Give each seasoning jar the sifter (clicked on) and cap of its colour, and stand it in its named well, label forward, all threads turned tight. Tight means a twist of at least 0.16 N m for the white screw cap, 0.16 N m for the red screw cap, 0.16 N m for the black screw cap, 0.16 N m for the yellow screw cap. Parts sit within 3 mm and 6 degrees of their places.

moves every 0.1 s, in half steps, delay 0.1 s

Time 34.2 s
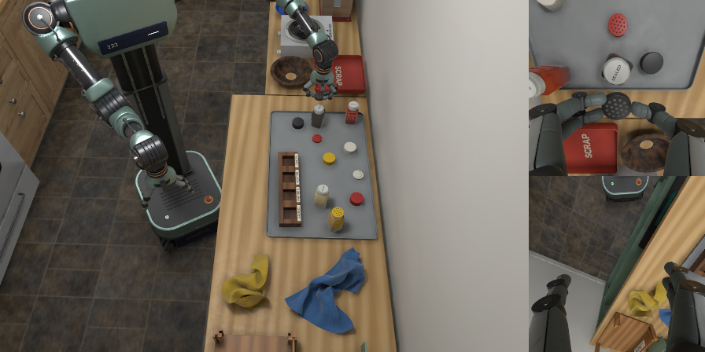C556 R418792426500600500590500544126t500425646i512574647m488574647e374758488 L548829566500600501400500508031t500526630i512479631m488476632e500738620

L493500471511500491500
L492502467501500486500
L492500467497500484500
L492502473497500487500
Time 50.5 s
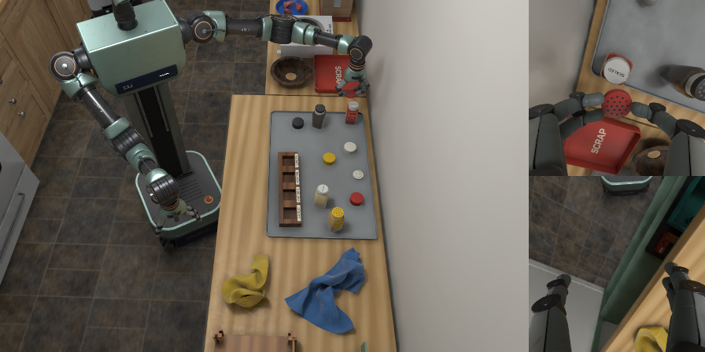C556 R418838426500600500590500544126t500425646i512574647m488574647e374804488 L580830570500600500404500473032t500526630i512477631m488476631e508777606

L493498501
hold
L494496502
hold
hold
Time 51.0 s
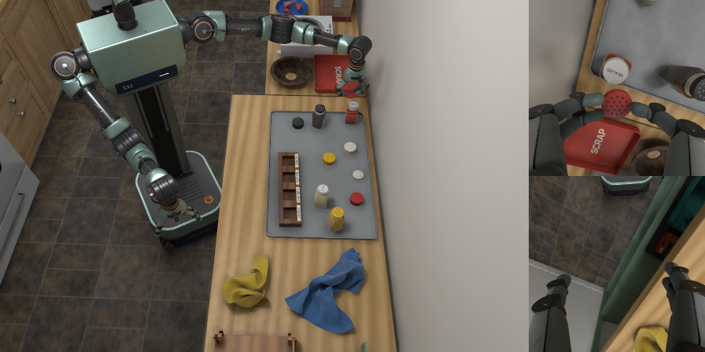C556 R418838426500600500590500544126t500425646i512574647m488574647e374804488 L580830570500600500404500473032t500526630i512477631m488476631e508776606

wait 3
L500498497500500503500
L502498487501500504500
L502502475500500500500
L502504469499500490500
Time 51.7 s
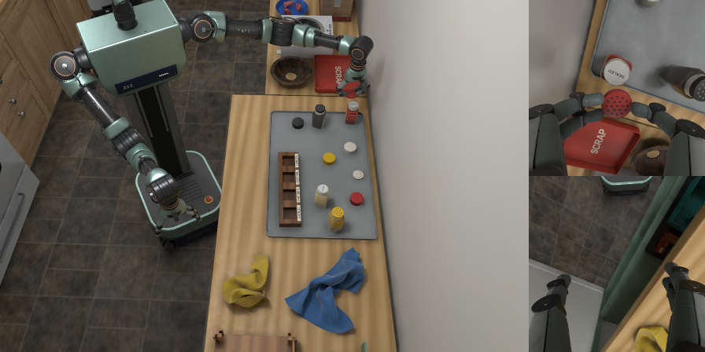C556 R418838426500600500590500544126t500425646i512574647m488574647e374804488 L580830569498600500404498473032t500526630i512477631m488476631e509779602

L502504472498500486500
L503502479498500486500
L501502486499500490500
L499502490498500494500
